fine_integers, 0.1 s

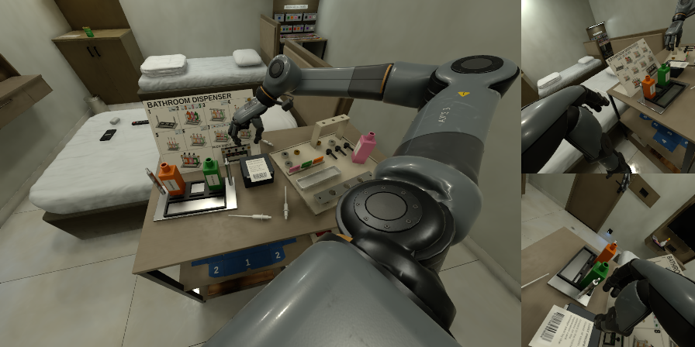R 508 -302 209, 1 1 -100, 51 86 1, 41, tips 17 18 124, 26 75 125, 6 75 124, -13 40 67. L 617 355 304, -16 -30 -94, -68 72 -11, 96, tips 17 13 122, 29 -106 123, 6 -107 125, -18 -107 121. Base. Head -38 48. Camera 112 -49 565, 53 -41 -74, -62 -79 0
50845,-30205,20917,8339,30271,212,4067,1713,1800,12354,2611,7522,12492,560,7512,12450,-1309,4003,6666,61697,35542,30381,10306,-26673,3282,9600,1686,1268,12194,2906,-10598,12349,560,-10690,12459,-1799,-10702,12099,0,0,0,-6624,8373

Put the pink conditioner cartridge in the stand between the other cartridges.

48391,-35651,20802,9531,29949,84,4103,1725,1726,12356,2600,7515,12494,560,7587,12447,-1322,4001,6676,61711,35549,30374,10314,-26680,3271,9600,1683,1261,12196,2906,-10595,12350,560,-10687,12460,-1799,-10704,12098,1,0,-3,-6618,8373
